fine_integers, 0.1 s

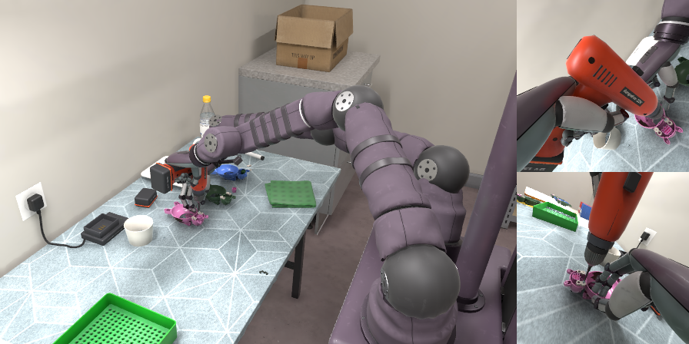R 735 -208 710, -6 40 -91, 43 84 34, 0, tips 16 35 139, 24 50 141, 6 49 140, -9 36 58, -23 35 52. L 720 -114 834, 25 11 -96, -93 30 -21, 0, tips 54 -50 127, 18 -22 86, 6 -25 71, -8 -23 66, -19 -21 73. Camera 85 770 1505, 35 -79 -50, -91 -42 2
73529,-20815,71033,-6292,-28671,-5803,0,1606,3510,13916,2422,5016,14060,617,4947,14048,-893,3615,5768,-2339,3527,5221,71982,-11372,83423,-17119,23093,-926,0,5370,-5011,12659,1818,-2198,8602,569,-2543,7145,-768,-2270,6598,-1883,-2112,7265

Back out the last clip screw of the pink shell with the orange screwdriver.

73461,-20848,70607,-6313,-28684,-5701,0,1871,5798,13093,2205,4312,13732,509,3429,13147,-891,3619,5761,-2343,3532,5223,71913,-11314,83410,-17158,23133,-955,0,6926,-5368,11896,1803,-2115,8442,493,-3033,6913,-877,-2666,6440,-1861,-2091,6506
